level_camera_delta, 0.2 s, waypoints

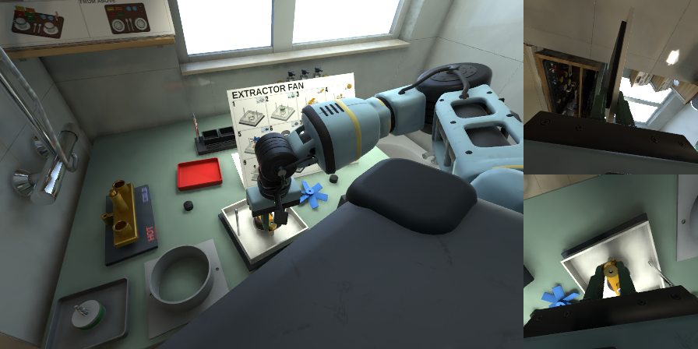R 25 490 346, 0 100 0, -94 0 -33, 23. L -416 533 -183, -16 0 99, -1 -100 0, 16. Base. Head -39 43. Camera 556, 0 69 73, 100 0 0

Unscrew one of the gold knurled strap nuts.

R500500500500446500477 L500500500500500500484 B500500500
